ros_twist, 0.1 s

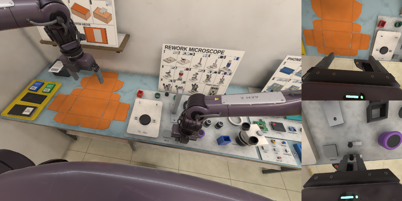R 349 -102 32, 0 0 -100, 0 -100 0, 27. L 474 353 264, 0 0 -100, -1 -100 0, 110. Base. Camera 127 13 666, 56 9 -82, 16 -99 0

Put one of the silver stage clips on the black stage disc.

right_twist: {linear: {x: -0.002, y: 0.006, z: -0.007}, angular: {x: -0.02, y: 0.03, z: -0.01}}
right_gripper: {position: 0.000}
left_twist: {linear: {x: 0.000, y: 0.000, z: 0.000}, angular: {x: 0.00, y: 0.00, z: 0.00}}
left_gripper: {position: 0.110}
cmd_vel: {linear: {x: 0.000, y: 0.000}, angular: {z: 0.00}}
